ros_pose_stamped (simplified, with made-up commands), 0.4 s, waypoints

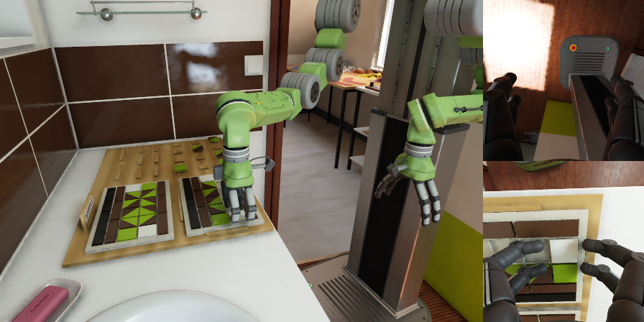R 559 77 31, 0 0 -100, 17 98 0, 46, tips 18 -32 130, 18 31 130, -18 31 131, -18 -31 130. L 126 200 6, 0 0 -100, 0 -100 0, 126, tips 18 74 147, 18 -74 147, -18 -74 147, -18 74 147. Base. Camera 804 660 456, -37 -83 -41, -91 41 -2
right_pose: {position: {x: 0.5590, y: 0.0770, z: 0.0309}, orientation: {x: 0.088, y: 0.996, z: 0.000, w: 0.000}}
right_gripper: {position: 0.0464}
right_thumb: {thumb_x: 0.0184, thumb_y: -0.0316, thumb_z: 0.1301}
right_index: {index_x: 0.0184, index_y: 0.0309, index_z: 0.1302}
right_middle: {middle_x: -0.0184, middle_y: 0.0309, middle_z: 0.1306}
right_ring: {ring_x: -0.0184, ring_y: -0.0312, ring_z: 0.1303}
left_pose: {position: {x: 0.1259, y: 0.2000, z: 0.0057}, orientation: {x: 1.000, y: 0.000, z: 0.000, w: 0.001}}
left_gripper: {position: 0.1261}
left_thumb: {thumb_x: 0.0184, thumb_y: 0.0740, thumb_z: 0.1466}
left_index: {index_x: 0.0184, index_y: -0.0741, index_z: 0.1465}
left_middle: {middle_x: -0.0184, middle_y: -0.0741, middle_z: 0.1465}
left_ring: {ring_x: -0.0184, ring_y: 0.0741, ring_z: 0.1465}
base: {forward: 0.0000, left: 0.0000, turn_left: 0.000}

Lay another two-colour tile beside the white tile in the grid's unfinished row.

right_pose: {position: {x: 0.5218, y: -0.0514, z: 0.0554}, orientation: {x: 0.088, y: 0.996, z: 0.000, w: 0.000}}
right_gripper: {position: 0.0472}
right_thumb: {thumb_x: 0.0184, thumb_y: -0.0319, thumb_z: 0.1301}
right_index: {index_x: 0.0184, index_y: 0.0314, index_z: 0.1301}
right_middle: {middle_x: -0.0184, middle_y: 0.0314, middle_z: 0.1305}
right_ring: {ring_x: -0.0184, ring_y: -0.0321, ring_z: 0.1303}
left_pose: {position: {x: 0.1255, y: 0.1995, z: 0.0058}, orientation: {x: 1.000, y: 0.000, z: 0.000, w: 0.000}}
base: {forward: 0.0001, left: -0.0001, turn_left: 0.000}
